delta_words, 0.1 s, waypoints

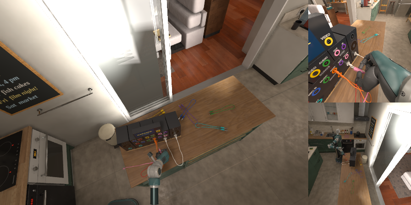R -112 1124 251, -32 80 51, 90 8 44, 0, tips 17 35 106, 19 55 109, 7 46 62, -10 43 56, -22 42 50. Base. Camera 2213, -12 84 53, 99 14 0

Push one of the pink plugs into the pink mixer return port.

R right 42 down 74 away 56 tipnear 5 cw 10 tipright 5 close 1t502515492i503486490m500499501r500500499l500500500 B500500500
